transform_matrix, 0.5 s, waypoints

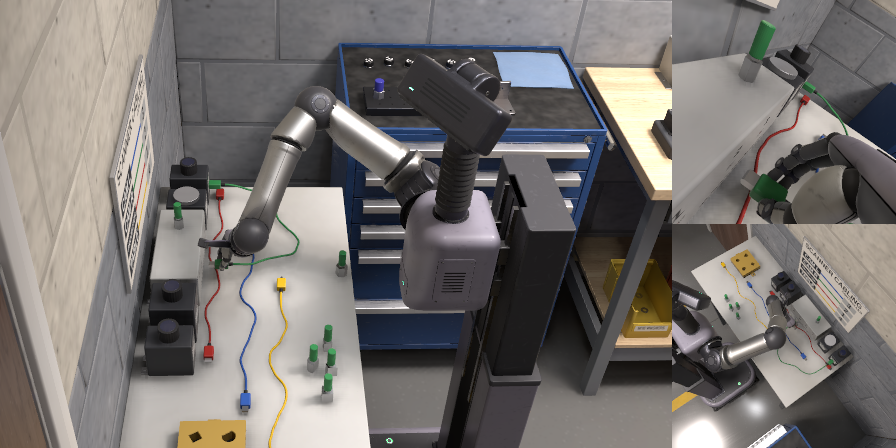R 494 -158 52, 32 -2 -95, -3 -100 1, 15, tips 12 26 104, 20 52 105, 6 53 105, -8 36 47. Base. Camera 393 1214 1311, -8 -76 -64, -100 6 5
matrix: 0.949 -0.027 0.315 0.494 -0.023 -1.000 -0.018 -0.158 0.316 0.010 -0.949 0.052; gripper: 0.015; thumb: 0.012 0.026 0.104; index: 0.020 0.052 0.105; middle: 0.006 0.053 0.105; ring: -0.008 0.036 0.047
base: 0.000 0.000 0.000

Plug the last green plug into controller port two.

matrix: 0.951 -0.034 0.308 0.515 -0.028 -0.999 -0.023 -0.157 0.308 0.014 -0.951 0.053; gripper: 0.000; thumb: 0.015 0.045 0.097; index: 0.019 0.042 0.101; middle: 0.005 0.044 0.101; ring: -0.008 0.035 0.048
